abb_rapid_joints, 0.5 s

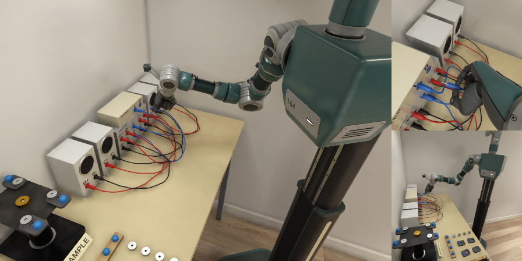R joints -11 34 24 107 10 -96 119, 383 -517 156, 49 2 -87, -52 -80 -30, 2, tips 18 34 106, 19 57 108, 7 45 64, -10 43 56, -22 42 52. Torso joints 875. Base. Camera 475 440 776, -22 -77 -60, -97 25 4
MoveAbsJ [-10.7,33.8,23.6,106.7,9.9,-95.9,119.5], vmax, fine, tool0;
g_MoveTo 1.8;
Set_thumb [17.9,34.2,106.5];
Set_index [18.9,57.0,108.4];
Set_middle [6.6,45.0,63.6];
Set_ring [-10.1,42.7,56.2];
Set_little [-22.1,41.6,51.5];
Set_torso [875.5];
Set_base [0.0,0.0,0.0];

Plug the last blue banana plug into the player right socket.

MoveAbsJ [-5.4,36.2,22.1,97.6,10.2,-92.7,118.4], vmax, fine, tool0;
g_MoveTo 0.1;
Set_thumb [18.5,40.1,103.4];
Set_index [19.5,51.4,105.1];
Set_middle [6.7,44.8,63.2];
Set_ring [-10.4,42.5,55.7];
Set_little [-22.1,41.6,50.5];
Set_base [0.2,-0.1,0.0];
